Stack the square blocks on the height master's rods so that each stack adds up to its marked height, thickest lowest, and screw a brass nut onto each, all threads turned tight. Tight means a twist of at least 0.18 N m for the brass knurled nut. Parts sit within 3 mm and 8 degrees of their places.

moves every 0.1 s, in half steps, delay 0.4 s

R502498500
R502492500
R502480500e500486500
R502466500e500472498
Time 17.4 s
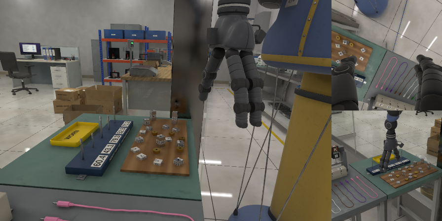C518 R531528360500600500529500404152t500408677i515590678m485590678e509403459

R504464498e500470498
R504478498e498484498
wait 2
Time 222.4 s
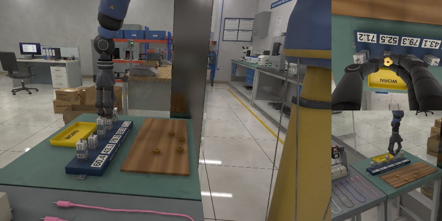C518 R442566450500600500485500401011t500482676i515516677m485517678e494396396

R504496500500542500500
R502496500500516500500
hold
hold
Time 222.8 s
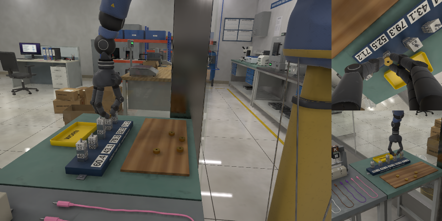C518 R442566450500600500425500433012t500483676i515517677m485517678e495392401

Rt500510497i500493498m500492497
Rt500504499i500497499m500497499
Rt500499500i500501500m500501500
Rt500498500i500502500m500502500
Rt500497500i500503500m500503500
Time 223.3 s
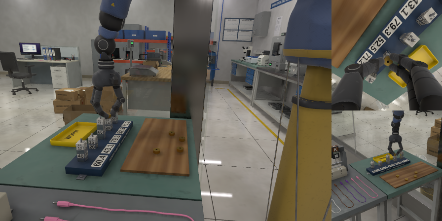C518 R442566450500600500418500443013t500482676i515517678m485517678e495391403

Rt500496500i500504500m500504500
Rt500495500i500505500m500505500
Ri500505500
Ri500503500
Rt500499500i500501500
R502498498500496500500t500499500
R502496500500474500500
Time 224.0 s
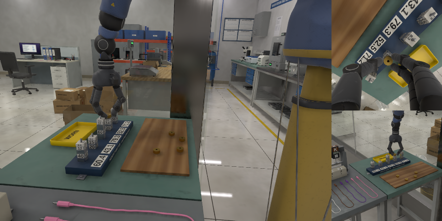C518 R442566450500600500418500443022t500477677i515522678m485522678e495391403

R502494502500448500500
R500496502500424500500
R500498498500408502500
R500498498500402502500
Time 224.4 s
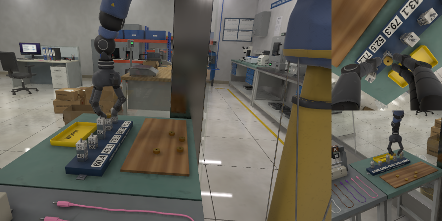C518 R442566450500600500420500440027t500475677i515525678m485524678e495391403

R500496500502400500500
R500496498500398500500
R500496498500398500500
R500498498500400502500
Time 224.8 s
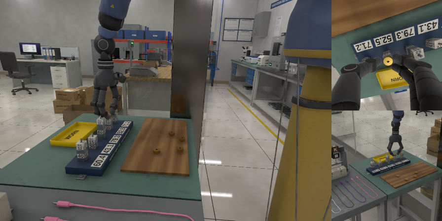C518 R442566450500600500467499406027t500475677i515525678m485524678e495394399

R500498498500400502500
R500498498500398500500
R500496498500398500500
R502496498500400500500
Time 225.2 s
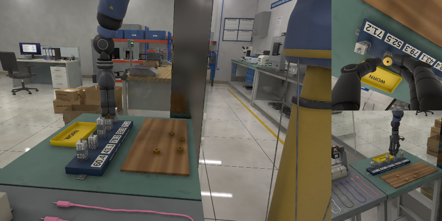C518 R441566450500600500541500409027t500475677i515525678m485524678e494397394

R502498496500402502500
R502498496500402502500
R502496498500404500500
R502496498502404500500
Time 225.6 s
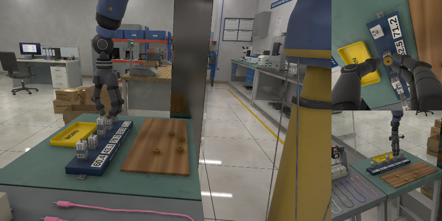C518 R441566450500600500592500462027t500475677i515525678m485524678e494400390

R504496498500404502500
R504496498500404502500
R506496499500404500500
R504496498500404500500
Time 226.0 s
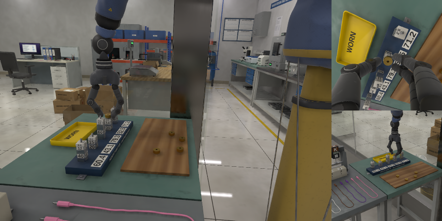C518 R441566449501600500594500533027t500475677i515525678m485524678e494403387

R504496500500402500500
R506498501500404500500
R506498501500404500500
R506498501500404500500
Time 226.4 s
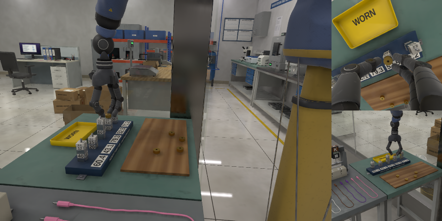C518 R441565449500600500549500587027t500475677i515525678m485524678e494404384

R504496502500404502500
R506496502500404502500
R506498502500402500500
R504498502500404500500
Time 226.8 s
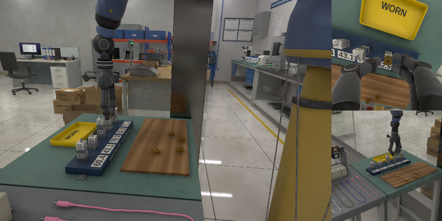C518 R442565449500600500479500598027t500475677i515525678m485524678e494406382

R502498502500414500500
R502496502500428500500t500502500i500498500m500497500
R502496502500454500500t500505500i500495500m500495500
R504496502500482500500m500495500
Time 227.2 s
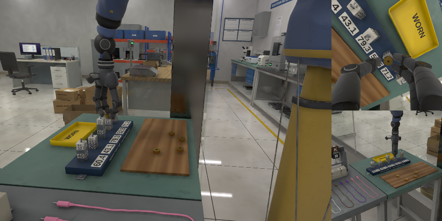C518 R442565449500600500419500559027t500475677i515525678m485524678e494408381

R504498500t500505500i500495500m500495500
Rt500505500i500495500m500495500
Rt500505500i500495500m500495500
Rt500501499i500499499m500498499
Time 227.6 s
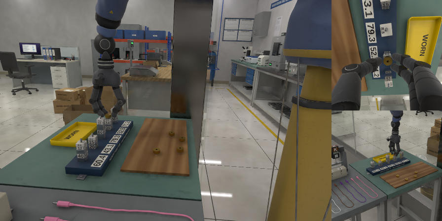C518 R442565450500600500402500518021t500478677i515522678m485521678e494409380

Rt500506497i500496498m500495498
Rt500511495i500492496m500491496
Rt500513495i500490497m500489496
R502496500500502500500
R502496500500522500500i500491497
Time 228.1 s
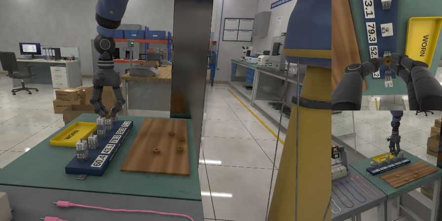C518 R442565449500600500402500518015t500481677i515519678m485518679e494409380

R502496498500550500500t500511496i500492497m500491497
R500496498500574500500t500508497i500494498m500493497
R500496498500588500500t500509497i500493498m500492497
R500496498500594500500t500511496i500492497m500491497
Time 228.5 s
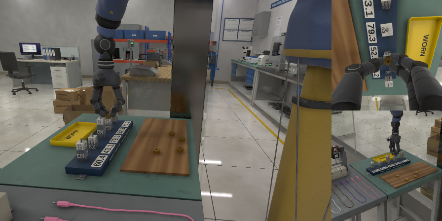C518 R443565449500600500402500521012t500483676i515517678m485517678e494409380

R500496498500596500500t500512495i500491497m500490496
R500496498500598500500
R500496500500598500500t500513495m500489496
R500496500500596500500
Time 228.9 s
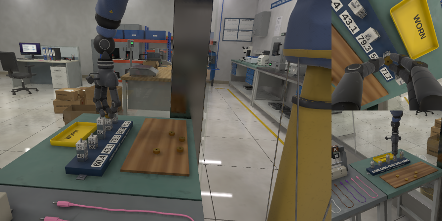C518 R442565449500600500435501576012t500483676i515517678m485517678e494408381

R500496500500596500500
R500496500500596500500
R500498500500596500500
R500496502500598500500
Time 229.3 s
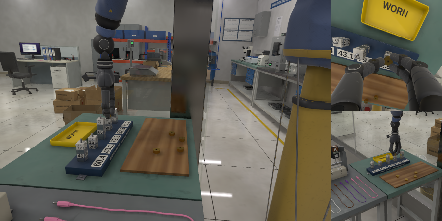C518 R442565449500600499493501600012t500483676i515517678m485517678e494406382

R500496502500598500500
R502498502500596500500
R502498502500596500500
R502496502500596500500
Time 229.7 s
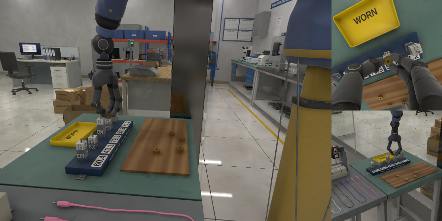C518 R441566449500600499561500579011t500483676i515517678m485517678e494405384

R502496502500596500500
R504498502500598500500
R504498502500600498500
R504496502498602498500
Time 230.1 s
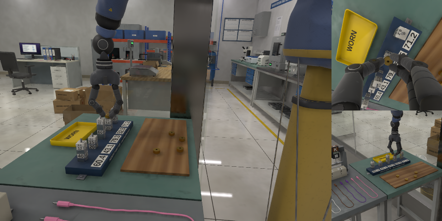C518 R441566449500600500599500510011t500483676i515517678m485517678e494402387

R504496502500602500500
R506498502500602500500
R506496501500602500500
R506496501500600500500
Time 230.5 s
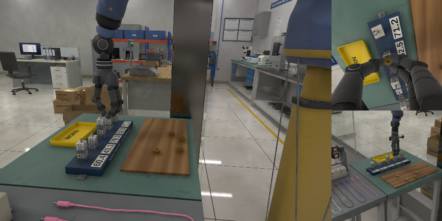C518 R441566450500600500585500448011t500483676i515517678m485517678e494401389

R506496501500600500500
R506496501500602500500
R506496501498602500500
R504496500498600500500
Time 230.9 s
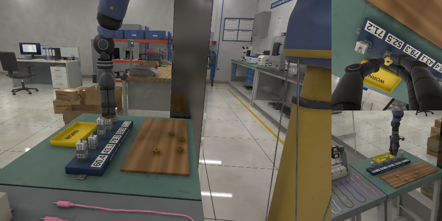C518 R441566450500600500526500403011t500483676i515517678m485517678e494398393

R504496500500590500500
R504496500500576500500
R504496500500550500500
R502496500t500512495i500490496
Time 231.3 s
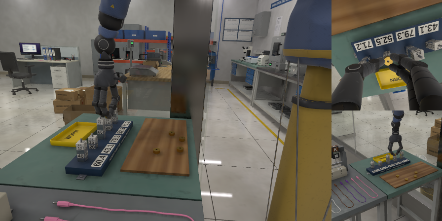C518 R442566450500600499453499412011t500483676i515517678m485517678e495394398

Rt500509496i500492497m500491497
R502496500500500500500
Rt500510496i500491497
hold
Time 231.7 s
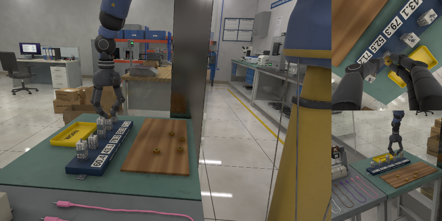C518 R442566450500600499418500443011t500483676i515517678m485517678e495391402

Rt500505499i500496499m500496499
Rt500499500i500501500m500501500
Rt500498500i500502500m500502500
Rt500497500i500503500m500503500
Rt500496500i500504500m500504500
Rt500495500i500505500m500505500
Rt500495500i500505500
Ri500502500
hold
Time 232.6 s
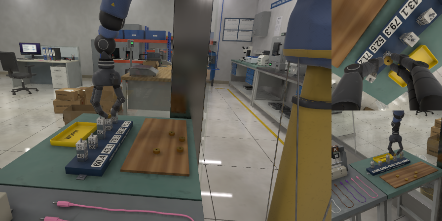C518 R442566450500600499418500443016t500481676i515520678m485519678e495391403

hold
R502496500500480500500
R502496500500452500500
R500498500502428500500
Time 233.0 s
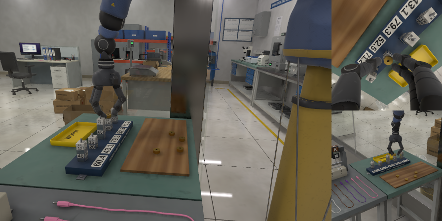C518 R442566450500600499418500443027t500475677i515525678m485524678e495391403

R500498500502410502500
R500498500500402502500
R500496498500400500500
R500498498500400500500
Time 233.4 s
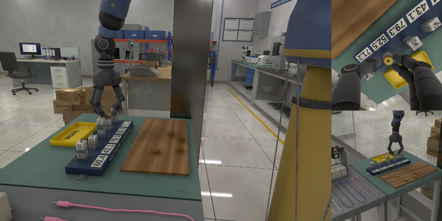C518 R442565450500600500433500426027t500475677i515525678m485524678e495392401

R500498500500398500500
R500498498500398500500
R498496498500400502500
R500496498500400502500
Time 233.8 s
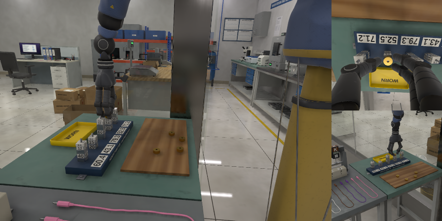C518 R442566450500600500500500400027t500475677i515525678m485524678e494395396

R502498496500398500500
R502498496500398500500
R502498496500402500500
R502496498500404502500
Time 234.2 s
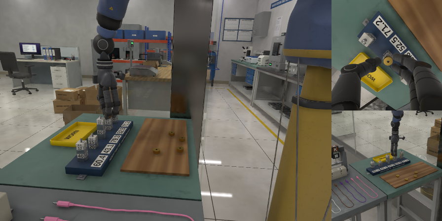C518 R441566450500600500569500427027t500475677i515525678m485524678e494399392

R502496498500404502500
R502496498500404500500
R502496498500402500500
R504496498500402502500
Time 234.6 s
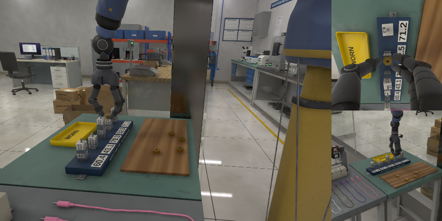C518 R441566449500600500600500494027t500475677i515525678m485524678e494402389

R504498498500404502500
R506498499500404500500
R506496501502404500500
R504496500500404500500
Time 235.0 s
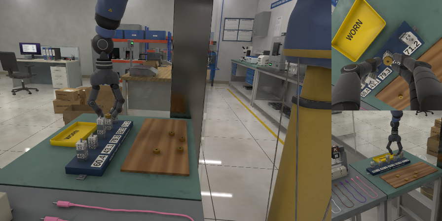C518 R441566449500600500579500562027t500475677i515525678m485524678e494404386

R504496500500404500500
R506498501500404500500
R506498501500404502500
R506498501500402500500
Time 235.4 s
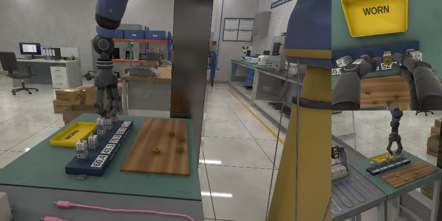C518 R442566449500600500518500598027t500475677i515525678m485524678e494405383

R504496502500402500500
R504498502500404500500
R504498504500412500500
R504498502500424500500t500501500i500499500m500498500
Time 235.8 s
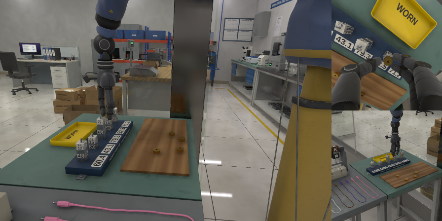C518 R442566449500600500449500586027t500475677i515525678m485524678e494407381

R502496502500448500500t500505500i500494500m500494500
R502496502
R502496500500496500500t500505500i500494500m500494500
Rt500505500i500494500m500494500
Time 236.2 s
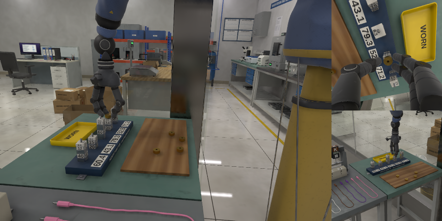C518 R442566449500600500406500534027t500475677i515525678m485524678e494409380

Rt500505500i500494500m500494500
Rt500501500i500498499m500498499
R504498500t500506497i500495497m500495497
Rt500511495i500491496m500491496
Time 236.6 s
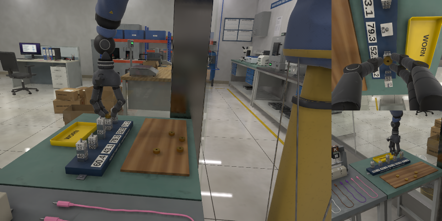C518 R442565450500600500402500518016t500480677i515519679m485518679e494410380

Rt500513494i500489495m500488495
Ri500489496
R502496500500516502500
R502496498500544502500
R502496498500570500500
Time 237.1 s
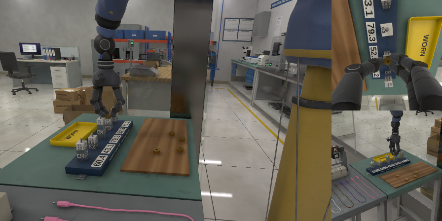C518 R442566450500600500402500519012t500482676i515517678m485517678e494410380

R500496498498586500500
R500496498498594500500
R500496498500596500500
R500496498500596500500
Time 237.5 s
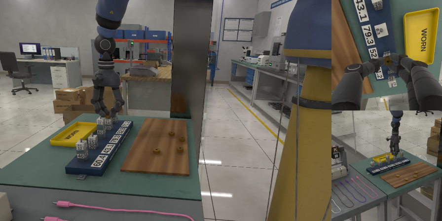C518 R442566449500600500408500539011t500483676i515517678m485516678e494409380

R500496498500596500500
R500496500500598500500
R500496500500598500500
R500496500500596500500
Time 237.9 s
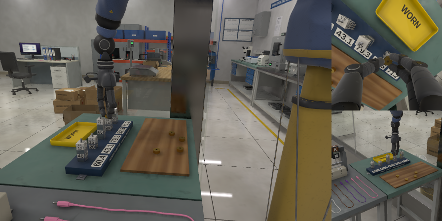C518 R442566449500600500455500589011t500483676i515517678m485516678e494407381

R500498500500596500500
R500496502500596500500
R500496502500596500500
R500498502500598500500
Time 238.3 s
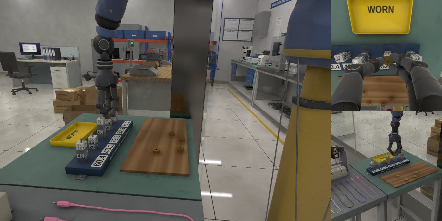C518 R442566449500600500526500597011t500483676i515517678m485516678e494406383

R500496502500598500500
R502496502500596500500
R502498502500596500500
R502496502500598500500
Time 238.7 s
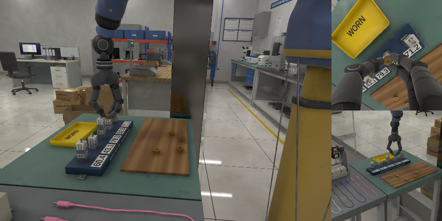C518 R441566449500600500583500556011t500483676i515517678m485516678e494404385

R504496502500600500500
R504496502500600500500
R504496502498600500500
R504496502498602500500
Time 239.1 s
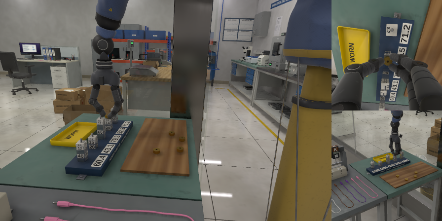C518 R441566449500600500599500486011t500483676i515517678m485516678e494402388

R506496502500602500500
R506496502500600500500
R506496502500600498500
R506496501500600498500
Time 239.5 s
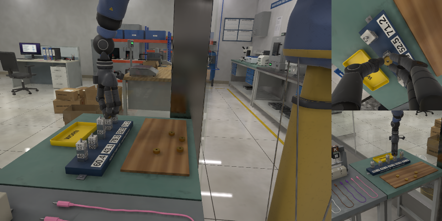C518 R441566450500600499563500422011t500482676i515516678m485516678e494400391

R506496501500602500500
R506496501500602500500
R506496501500594500500
R504496500500580500500
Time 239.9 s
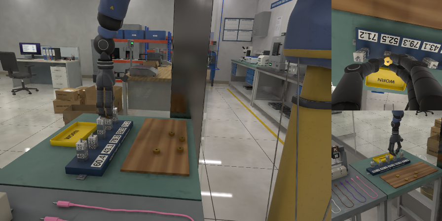C518 R442566450500600500493500400011t500483676i515516678m485516678e494397395

R504496502500554500500
R504496502500524500500
R504496502500506500500
hold
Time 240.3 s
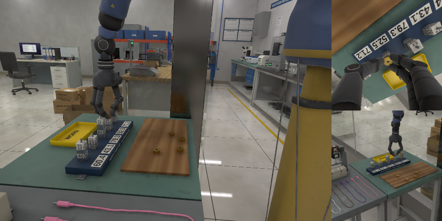C518 R442566450500600500429500430011t500483676i515517678m485516678e495393400

hold
Rt500506498i500495498m500494498
Rt500501500i500499500m500499500
Rt500498500i500501500m500501500
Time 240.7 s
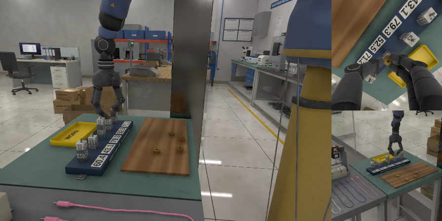C518 R442566450500600500417500444011t500483676i515517678m485516678e495391402

Rt500497500i500502500m500502500
Rt500496499i500503499m500503499
Rt500495500i500505499m500506499
Ri500505500
Rt500497501i500504500m500504500
R502496498500484500500i500502500m500501500
R500496500500458500500i500500501
R500498500500432502500t500499500i500499500
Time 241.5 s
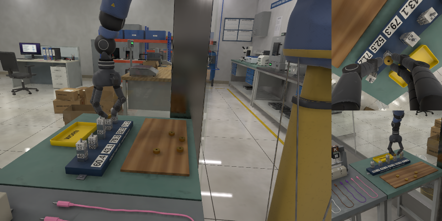C518 R443566450500600500417500444021t500478676i515522678m485521678e495391402

R500498498500412502500
R500496500502402500500
R500496500502400500500
R500498498500400500500
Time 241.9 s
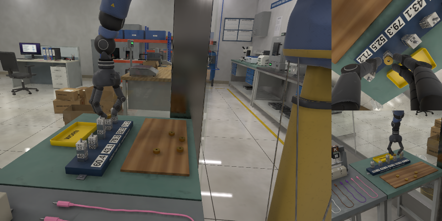C518 R442566450500600500431500428027t500475676i515525678m485524678e495393400

R500498498500400500500
R500496498500400500500
R500496498500398502500
R500498498500398502500
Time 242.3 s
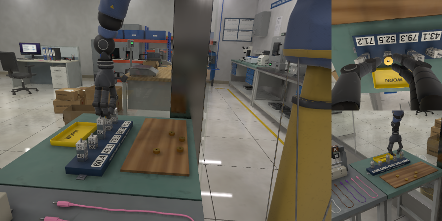C518 R442566450500600500496500400027t500475676i515524678m485524678e494397395

R500498498500400500500
R500498498500400500500
R502498496500400500500
R502496496500402500500
